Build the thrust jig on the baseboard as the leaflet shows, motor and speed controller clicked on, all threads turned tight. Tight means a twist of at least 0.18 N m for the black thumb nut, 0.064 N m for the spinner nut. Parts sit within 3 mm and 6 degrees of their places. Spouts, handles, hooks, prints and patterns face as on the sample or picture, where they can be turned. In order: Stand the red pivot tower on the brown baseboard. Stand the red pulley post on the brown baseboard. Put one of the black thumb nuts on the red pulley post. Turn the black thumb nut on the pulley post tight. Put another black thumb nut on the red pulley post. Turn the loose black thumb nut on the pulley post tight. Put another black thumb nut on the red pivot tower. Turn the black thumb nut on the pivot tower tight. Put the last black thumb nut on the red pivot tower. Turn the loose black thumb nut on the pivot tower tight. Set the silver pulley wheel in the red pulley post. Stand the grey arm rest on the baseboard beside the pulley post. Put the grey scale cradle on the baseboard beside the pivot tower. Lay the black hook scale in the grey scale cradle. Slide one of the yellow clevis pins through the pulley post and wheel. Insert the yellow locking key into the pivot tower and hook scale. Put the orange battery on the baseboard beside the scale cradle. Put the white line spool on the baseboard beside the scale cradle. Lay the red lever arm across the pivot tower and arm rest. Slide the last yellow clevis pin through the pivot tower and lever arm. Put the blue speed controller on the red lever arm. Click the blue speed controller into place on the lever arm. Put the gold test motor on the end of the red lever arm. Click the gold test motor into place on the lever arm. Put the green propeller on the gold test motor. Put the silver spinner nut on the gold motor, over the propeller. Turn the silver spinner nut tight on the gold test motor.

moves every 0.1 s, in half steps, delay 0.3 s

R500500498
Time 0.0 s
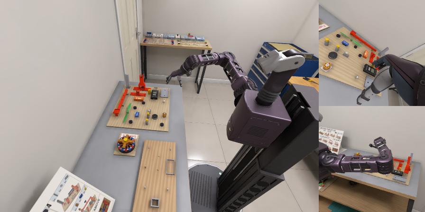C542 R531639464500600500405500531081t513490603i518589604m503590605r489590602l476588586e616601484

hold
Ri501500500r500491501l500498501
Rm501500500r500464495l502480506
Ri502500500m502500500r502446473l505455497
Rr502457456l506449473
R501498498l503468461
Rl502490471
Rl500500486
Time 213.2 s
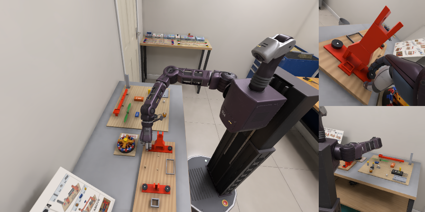C542 R493681369500600499498499400032t513519604i520562606m506565606r492533556l483533550e523611445

R468502502i499496499m500488497
R475502484i498494499m500489497e490504469
R495502462i498491498m500496499
R518500465i498493498m500504501
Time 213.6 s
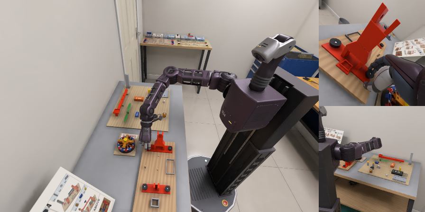C542 R491681369500600499498499400030t513519604i522565606m504560605r492533556l483533550e522611445

R532498482i500499500m501507502
R538498495i500503501
R539498498i501503501
R533498516t505506500
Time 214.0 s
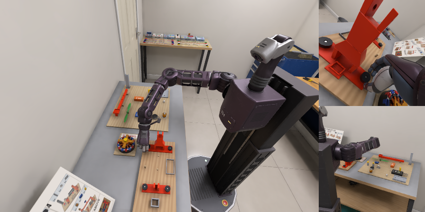C542 R490681365500600500497500400027t510517604i519556604m505555604r492533556l483533550e521612439

R521498536t504507500
R494500534t501502500
R469500516
R454502505t499498500e497514486
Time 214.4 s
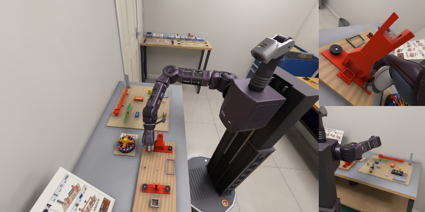C542 R496681367499600500497500400028t513519604i520559605m506559605r492533556l483533550e521609442

R451502500t499499500m498493498
R470502481m498491498
R495502462i498493499m499496499
R518500465i498494499m500500501
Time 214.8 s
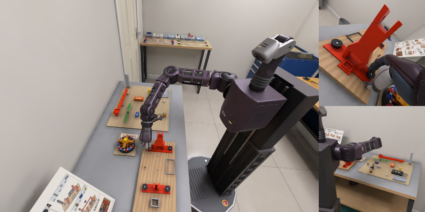C542 R491681369500600499498499400032t513519604i522564606m506564606r492533556l483533550e522611445

R531498482i499499500
R537498493i500501500
R538498497t504504500m500501500
R533498516t505506500
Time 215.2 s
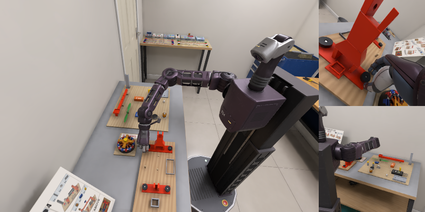C542 R490681365500600500497500400029t510517605i519558605m505559605r492533556l483533550e521612439

R521498536t505507499e512486538
R494500534t501502500
R471500516
R454502505t499499500m500496499
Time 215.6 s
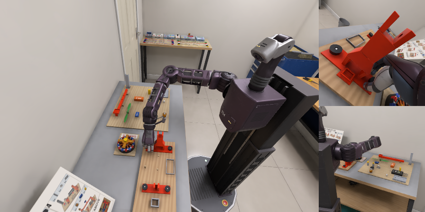C542 R496681367499600500497500400028t513519605i520560605m505560605r492533556l483533550e521609442

R451502500m499493498
R470500481m499492498
R497500462i499493500m500497499
R520498464i499495500m500500501
